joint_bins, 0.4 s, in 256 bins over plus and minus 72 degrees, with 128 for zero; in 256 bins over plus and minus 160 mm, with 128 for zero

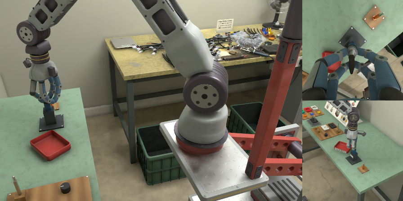R joints 33 30 102 0 48 103, 764 -297 118, 0 0 -100, -72 -69 0, 17, tips 19 -17 145, 18 16 145, -18 4 145, -18 -4 145. Torso joints 367. Camera 665 598 613, -27 -81 -52, -95 31 0

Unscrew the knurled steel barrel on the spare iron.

128 128 128 128 128 118 6 128 128 128 128 128 128 128 128 128 128 128 128 128
